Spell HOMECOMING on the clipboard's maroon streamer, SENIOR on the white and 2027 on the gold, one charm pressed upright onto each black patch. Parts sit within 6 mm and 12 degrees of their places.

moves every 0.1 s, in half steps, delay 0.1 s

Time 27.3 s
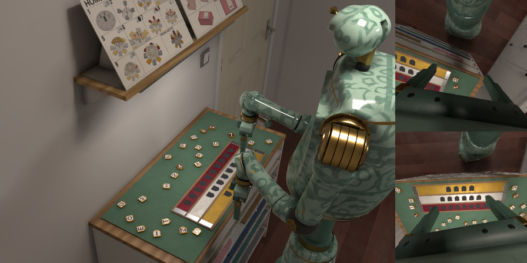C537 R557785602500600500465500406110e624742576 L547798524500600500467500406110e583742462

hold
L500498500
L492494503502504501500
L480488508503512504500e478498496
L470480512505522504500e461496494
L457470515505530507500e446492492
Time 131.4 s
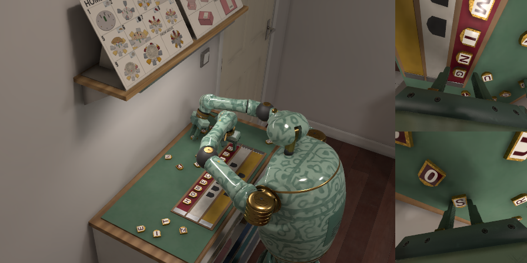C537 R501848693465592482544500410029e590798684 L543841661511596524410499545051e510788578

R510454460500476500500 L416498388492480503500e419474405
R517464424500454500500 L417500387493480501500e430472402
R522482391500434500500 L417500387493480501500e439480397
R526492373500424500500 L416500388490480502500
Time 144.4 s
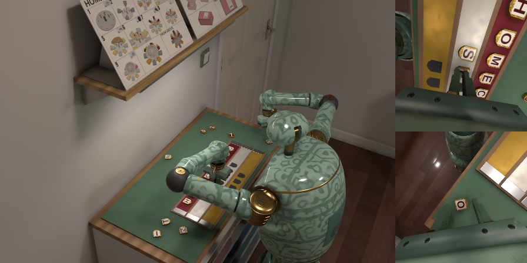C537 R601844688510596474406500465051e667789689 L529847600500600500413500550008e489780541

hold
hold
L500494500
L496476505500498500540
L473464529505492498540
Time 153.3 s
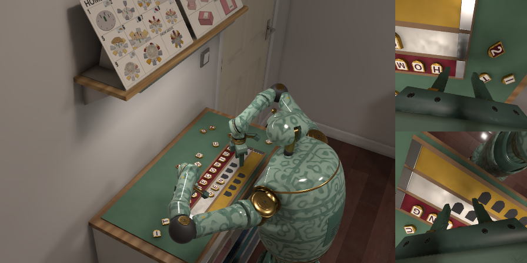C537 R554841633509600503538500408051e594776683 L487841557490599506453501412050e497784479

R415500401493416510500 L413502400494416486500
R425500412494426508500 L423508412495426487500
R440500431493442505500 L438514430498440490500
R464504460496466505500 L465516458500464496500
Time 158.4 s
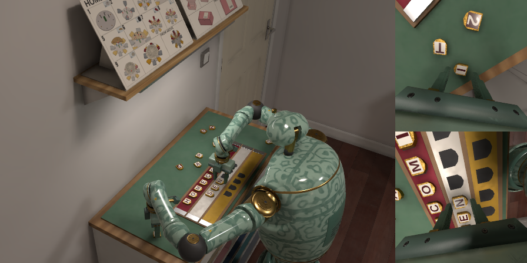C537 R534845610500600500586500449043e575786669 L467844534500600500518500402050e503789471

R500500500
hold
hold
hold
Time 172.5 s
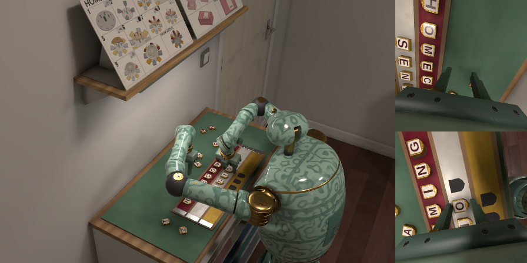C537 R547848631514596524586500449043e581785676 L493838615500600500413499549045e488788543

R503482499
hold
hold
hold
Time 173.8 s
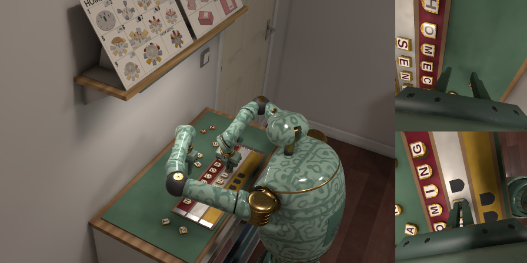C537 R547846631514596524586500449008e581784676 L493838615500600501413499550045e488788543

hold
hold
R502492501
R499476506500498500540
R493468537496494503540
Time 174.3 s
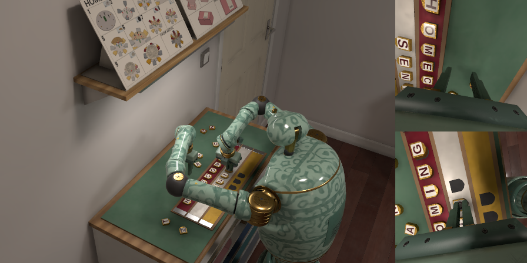C537 R547845631514596524586500449008e582782676 L492838615500600500413500549045e488788543

R485474573494490504533 L505498504500500500506
R478488605491486505500e563538553 L518502537503502499500
R475496621489482504500 L532508571506502496500
R474500627489480504500 L546512598509502495500
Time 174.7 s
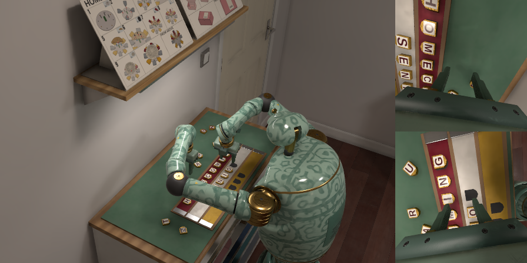C537 R543841648510598520590499457051e594788686 L495839620501600502414500550051e490789549

R473500629490480506500 L554510613510502494500
R473500629490482506500 L558506619512502494500
R473500629491482505500 L556504618512502494500
R472500627489480504500 L548506603511502496500
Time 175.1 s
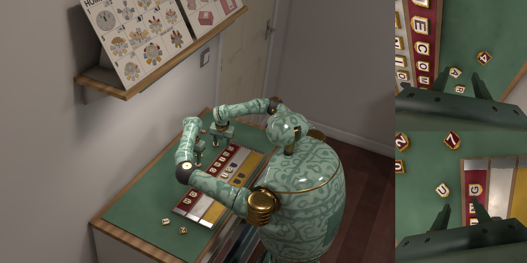C537 R537841675505599512595499469051e603797691 L505841643505600508414500551051e502792570

R470498627489480504500 L540512584510502498500
R470498627491482505500 L524514547507500499500
R470498626491482505500 L509512518
R475506608492484503500
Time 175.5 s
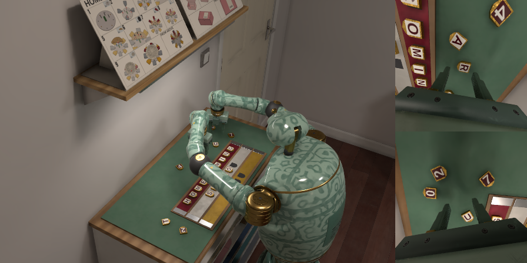C537 R531841702502600504598499483051e599801688 L512843658507599512414500552051e510795579

R481512586494486504500
R488514548
R495510515501496503500
R496506500
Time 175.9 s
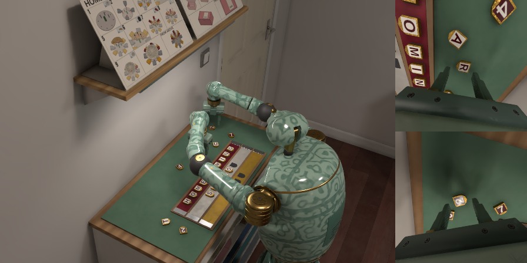C537 R528844717500600499600500491051e591801684 L512844658507599513414499552051e510795579

hold
hold
hold
hold
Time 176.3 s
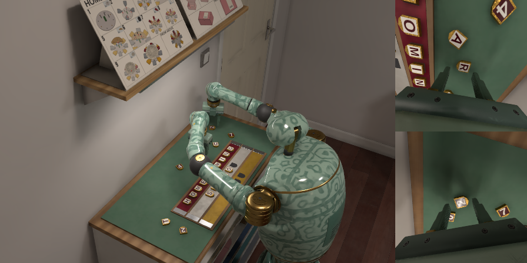C537 R528844717500600500600500491051e591801684 L512844658507599513414499552051e510795579

hold
R501496498
R502496496
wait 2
L501500498
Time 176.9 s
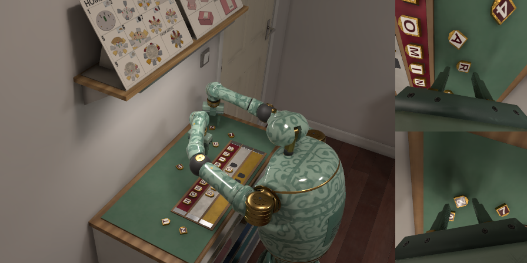C537 R528844717500600500600500491051e592801684 L512844658507599513414499552051e510795579

hold
L499506497
L493518497
L492526498
L496526500
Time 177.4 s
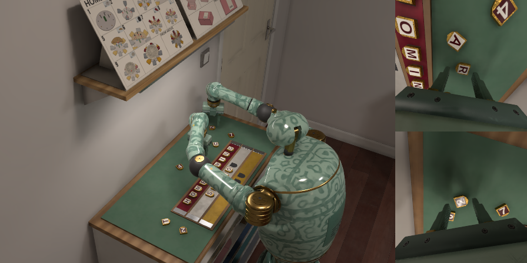C537 R528844717500600500600500491051e592801684 L511847657507599513414499552051e510797578

L500516500500498500500
hold
L501500498
L501498498500500500460
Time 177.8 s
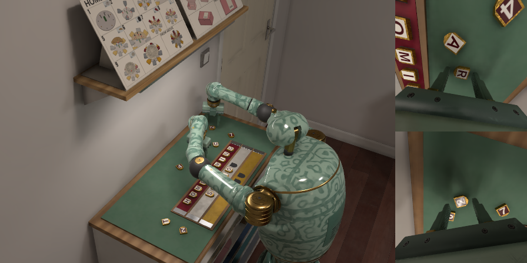C537 R528844717500600500600500491051e592801684 L511850658507599513414499551051e510798578

L501498498500500500460
L501498498500500500462
hold
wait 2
L500476500
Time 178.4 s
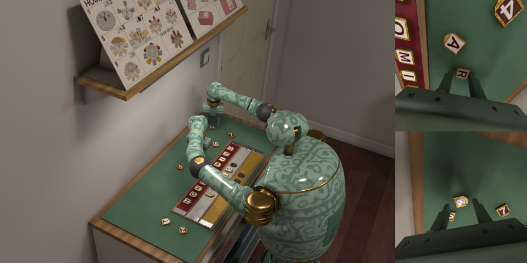C537 R528844717500600500600500491051e592801684 L511849657507599513414500551034e510798578

L507454499
L536452486
L570466469
L598482458
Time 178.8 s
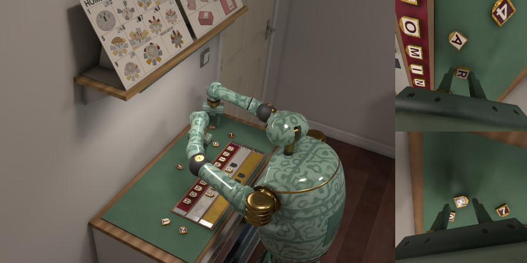C537 R528844717500600500600500491051e592801684 L515842656507599513414499551034e507794576

L614492453
L619500451499498497500
L620500449
L606502456498498499500
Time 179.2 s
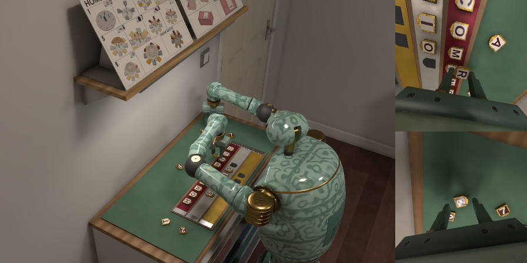C537 R528844717500600500600500491051e592801684 L538840647507599514413499550034e505791573

L584508465
L550510480
L520510492
hold
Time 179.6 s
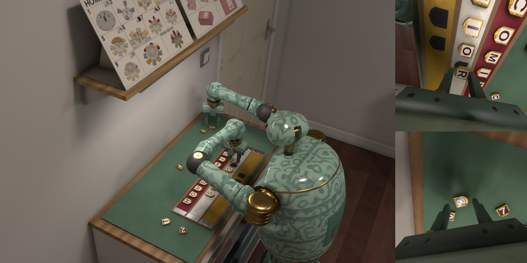C537 R528844717500600500600500491051e592801684 L553842641507599513413499550034e507790575

hold
hold
L500516500
L500532500
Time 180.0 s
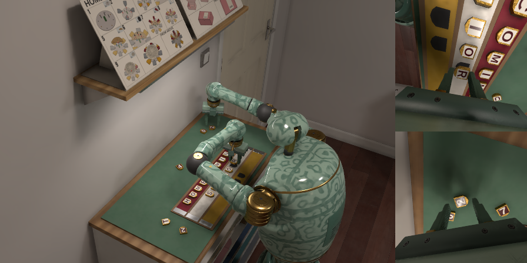C537 R528844717500600500600500491051e592801684 L553843641507599513413500550034e507791575

L500530500
L501516498500500500510
L501506498500500500509
hold
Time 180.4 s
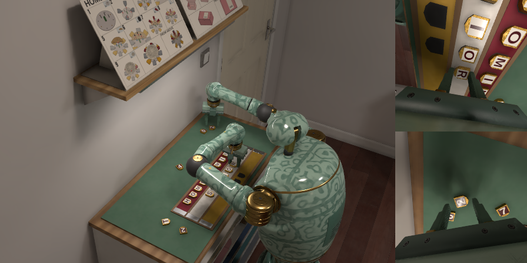C537 R528844717500600500600500491051e592801684 L553848641507599513413500550044e507794575

hold
L501496498
L501486498
L501476498
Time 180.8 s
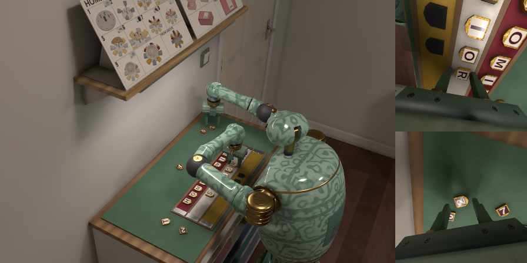C537 R528844717500600500600500491051e592801684 L553847641507599513413500550043e507793575

L500482500
L502492501
L503498499
hold
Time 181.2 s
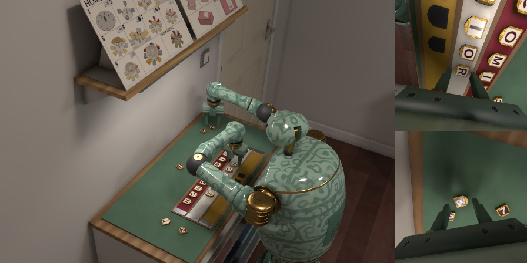C537 R528844717500600500600500491051e592801684 L553845641507599513413500550043e507791575

L501498498500500500466
hold
hold
hold
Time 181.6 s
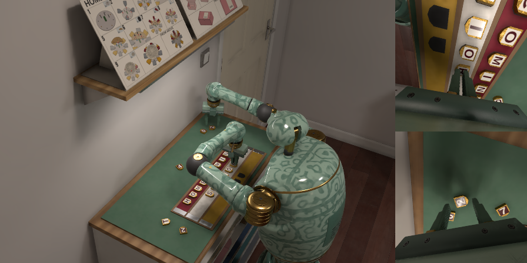C537 R528844717500600500600500491051e592801684 L553845641507599513413500550008e507791575

L500500500
L500506500
L501510498
L503512499
L501510498
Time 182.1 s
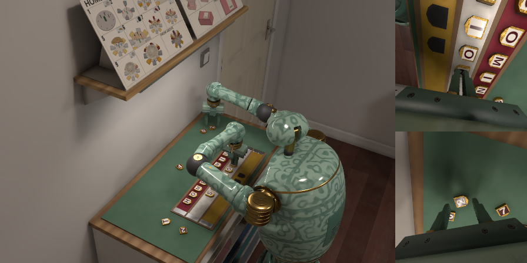C537 R528844717500600500600500491051e592801684 L553846641507599513413500550008e507792575

hold
L501510498500500500500
hold
hold
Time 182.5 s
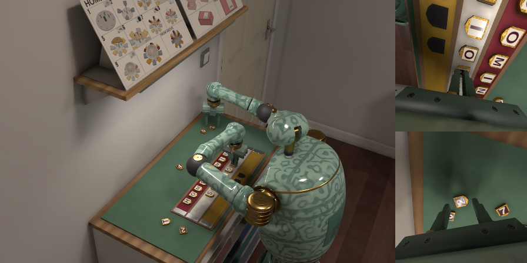C537 R528844717500600500600500491051e592801684 L553846641507599513413500550008e507792575

R502512496500496500500
R503524495500492500500
R503528495
R501522498
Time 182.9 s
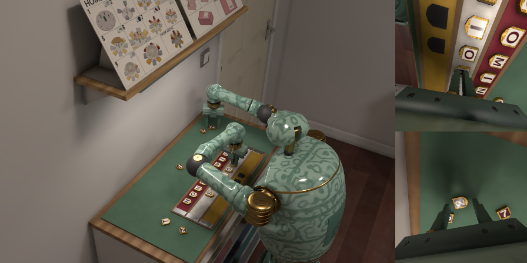C537 R528848716500600500600500495051e593804685 L553846641507599513413500549008e507792575

R500512500
hold
hold
R501500498500498500460
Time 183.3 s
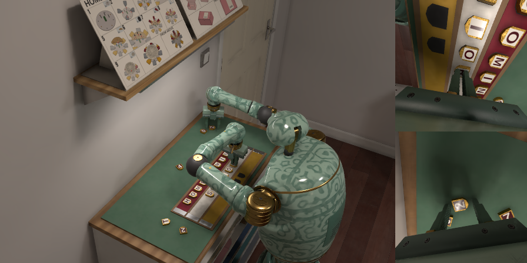C537 R528850716500600500600500495051e593804685 L553846641507599513413500549008e507792575

R501500498500500500460
R500498500500500500460
R500498500500500500490
R500498500500500500490
R500500500500500500490
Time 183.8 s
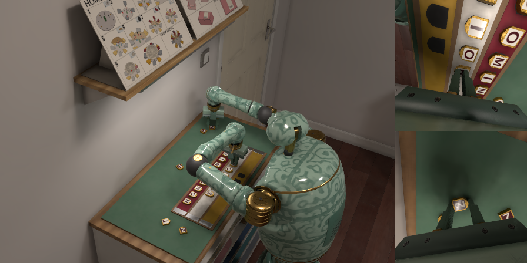C537 R528850716500600500600500495034e593804685 L553846641507599513413500549008e507792575

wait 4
R500476500 L501492498
R501454494 L498476495500496500540
R505450462500504500500 L481466466499478502540
R509462427500508500500 L462472431495458502539
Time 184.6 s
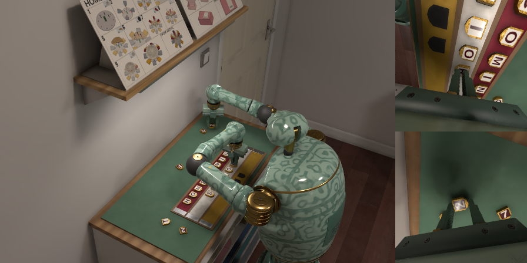C537 R528844715500600500600500495034e594802686 L552843640507599513412500547028e505788573

R513482395501512498500 L445486402492442503500
R514494378499514497500 L436496389490432502500
R516500370498514499500 L432498383488426501500
R516500370496514498500 L431498380489424499500
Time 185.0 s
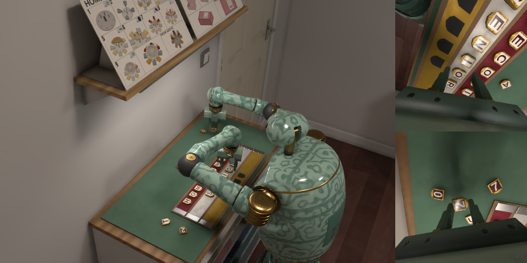C537 R530840693500600501599501486034e601802690 L540841620500600510400500506051e495778556

R516502370496514498500 L431498380487426498500
R516500370498514499500 L434500379488426497500
R516500370498514499500 L434500379488426497500e478484376
R516500370498514499500 L434498379489424495500
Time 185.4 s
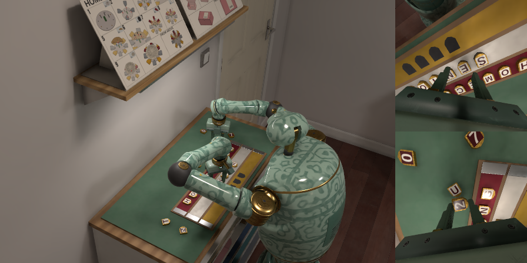C537 R534841667500600501597501477034e600799689 L526841596499600502411500455051e489772531

R514500369498514499500 L433498381490426493500
R516500370498516499500e452486475 L432500383490426493500
R516500370498516499500 L433500381493426492500
R514498374498514499500 L434500384493426492500
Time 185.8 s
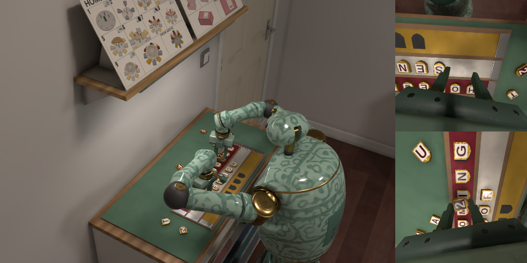C537 R537841640500600501594500466034e591795684 L512841571505600497447500415051e490773500

R513498371497514501500 L435498382495426491500
R514500369499514502500 L434500384495428491500
R514500369500514500500 L442508399497436492500
R513500375498514499500e434482426 L455514418498448495500
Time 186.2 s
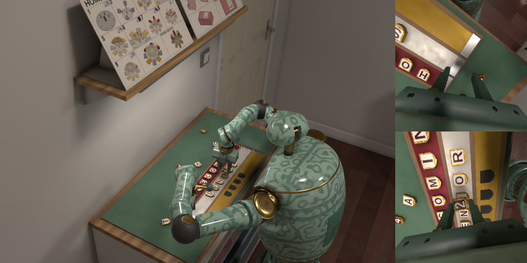C537 R540841613500600501590501457034e576789672 L499841547513599500496501400051e501784473

R514502393498512499500e444494428 L474516452497470496500
R511506412497510501500e456496439 L489512481
R506510450 L498506499
R502510481
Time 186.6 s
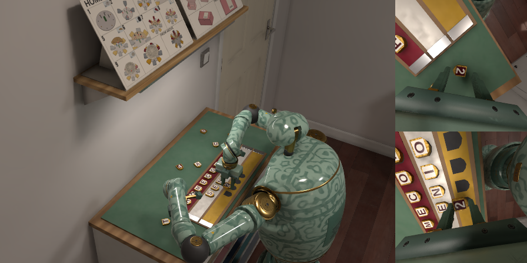C537 R542842593500600500586500450034e567787660 L494844539515599502514500401051e505788469

hold
R500502500
L501500498
hold
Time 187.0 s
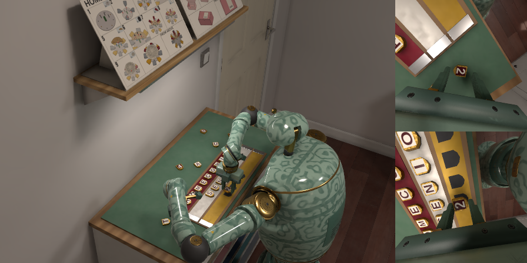C537 R542843592500600500586500450034e567788660 L494844539515599501514499401051e505788469

hold
hold
R502500501
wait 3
R503514499
R505530498
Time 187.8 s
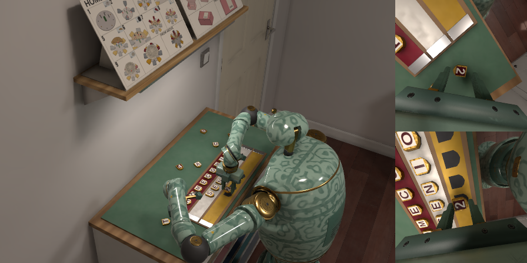C537 R542844592500600500586500450034e567789660 L494844539515599501514499401051e505788468

R505528498
R503516499500500500510
R501506498500500500509
R501502498
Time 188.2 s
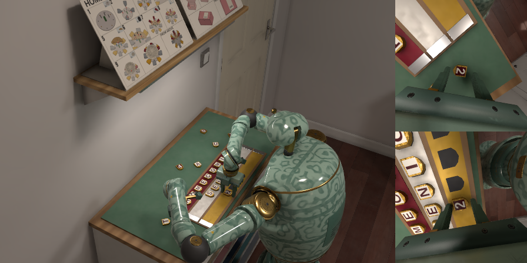C537 R543848592500600500586500450043e567792660 L494844539515599501514499401051e505788468

hold
R502498501
R502488501
R500478500
R501482498
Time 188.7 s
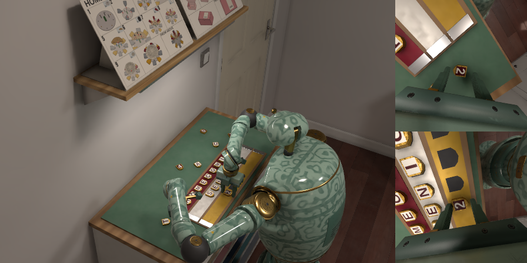C537 R543847592500600500586500450043e567790660 L494844539515599501514499401051e505788468

hold
hold
hold
R502500501500500500466
hold
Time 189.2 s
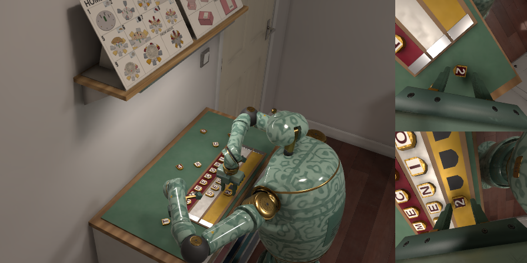C537 R543845591500600500586500450043e567790660 L494844539515599501514499401051e505788468

hold
R500498500
R500502500
R500508500
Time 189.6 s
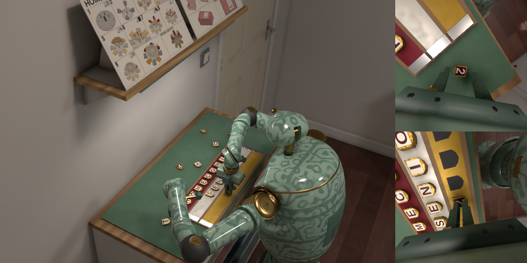C537 R543846592500600500586500450008e567790660 L494844539515599501514499401051e505788468

R501512498
R501512498
hold
R500512500
